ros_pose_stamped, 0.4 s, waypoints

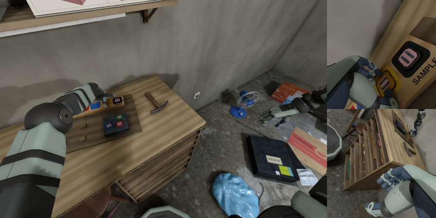R 416 -540 90, -4 -2 -100, 31 95 -3, 42, tips 13 12 104, 18 66 105, 3 66 105, -11 67 102. L 729 243 24, -1 0 -100, -98 -18 1, 20, tips 14 -16 90, 14 -60 91, 5 -38 53, -9 -36 47. Base. Head -8 48. Camera 132 -13 590, 66 -9 -74, -14 -99 0
right_pose: {position: {x: 0.4159, y: -0.5404, z: 0.0896}, orientation: {x: -0.157, y: -0.987, z: 0.013, w: 0.019}}
right_gripper: {position: 0.0416}
right_thumb: {thumb_x: 0.0127, thumb_y: 0.0122, thumb_z: 0.1043}
right_index: {index_x: 0.0179, index_y: 0.0664, index_z: 0.1054}
right_middle: {middle_x: 0.0033, middle_y: 0.0663, middle_z: 0.1048}
right_ring: {ring_x: -0.0107, ring_y: 0.0667, ring_z: 0.1017}
left_pose: {position: {x: 0.7286, y: 0.2430, z: 0.0238}, orientation: {x: 0.767, y: -0.642, z: -0.002, w: 0.003}}
left_gripper: {position: 0.0199}
left_thumb: {thumb_x: 0.0140, thumb_y: -0.0162, thumb_z: 0.0904}
left_index: {index_x: 0.0144, index_y: -0.0596, index_z: 0.0907}
left_middle: {middle_x: 0.0053, middle_y: -0.0377, middle_z: 0.0531}
left_ring: {ring_x: -0.0090, ring_y: -0.0358, ring_z: 0.0472}
base: {forward: 0.0000, left: 0.0000, turn_left: 0.000}
head: {pan: -0.139, tilt: 0.837}

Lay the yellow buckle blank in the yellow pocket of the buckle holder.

right_pose: {position: {x: 0.4159, y: -0.5404, z: 0.0897}, orientation: {x: -0.157, y: -0.987, z: 0.013, w: 0.019}}
right_gripper: {position: 0.0418}
right_thumb: {thumb_x: 0.0130, thumb_y: 0.0118, thumb_z: 0.1042}
right_index: {index_x: 0.0175, index_y: 0.0666, index_z: 0.1054}
right_middle: {middle_x: 0.0032, middle_y: 0.0664, middle_z: 0.1048}
right_ring: {ring_x: -0.0108, ring_y: 0.0665, ring_z: 0.1016}
left_pose: {position: {x: 0.7284, y: 0.2425, z: 0.0227}, orientation: {x: 0.767, y: -0.642, z: -0.003, w: 0.004}}
left_gripper: {position: 0.0280}
left_thumb: {thumb_x: 0.0129, thumb_y: -0.0116, thumb_z: 0.0905}
left_index: {index_x: 0.0135, index_y: -0.0676, index_z: 0.0918}
left_middle: {middle_x: 0.0053, middle_y: -0.0372, middle_z: 0.0535}
left_ring: {ring_x: -0.0085, ring_y: -0.0354, ring_z: 0.0478}
